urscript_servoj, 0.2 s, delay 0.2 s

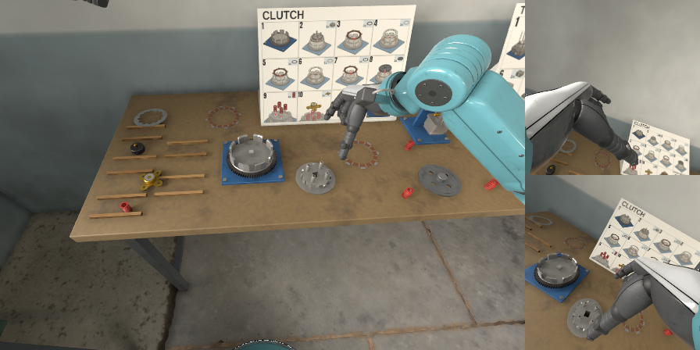R joints 56 43 -37 118 49 -85 54, 533 -181 953, -2 28 -96, 100 1 -1, 72, tips 15 -12 123, 16 105 124, 6 44 74. L joints 68 46 -18 140 46 -84 106, 492 158 1238, 51 -78 -37, -86 -45 -24, 72, tips 15 12 123, 16 -105 124, 6 -44 74. Torso joints 253. Base. Camera 165 -5 1300, 61 -4 -79, -7 -100 0
servoj([0.9821, 0.7567, -0.6410, 2.0512, 0.8610, -1.4906, 0.9455]) # right
rq_move(64) # right
set_thumb([0.015, -0.012, 0.123]) # right
set_index([0.016, 0.105, 0.124]) # right
set_middle([0.006, 0.044, 0.074]) # right
servoj([1.1921, 0.7969, -0.3074, 2.4428, 0.8024, -1.4588, 1.8481]) # left
rq_move(64) # left
set_thumb([0.015, 0.012, 0.123]) # left
set_index([0.016, -0.105, 0.124]) # left
set_middle([0.006, -0.044, 0.074]) # left
set_torso([0.253])
set_base([0.000, 0.000, 0.0000])

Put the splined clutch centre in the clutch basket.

servoj([1.1082, 0.7369, -0.9013, 2.0265, 0.7562, -1.4821, 0.8686]) # right
set_index([0.016, 0.106, 0.124]) # right
servoj([1.1956, 0.7968, -0.3065, 2.4430, 0.8053, -1.4609, 1.8486]) # left
set_index([0.016, -0.106, 0.124]) # left
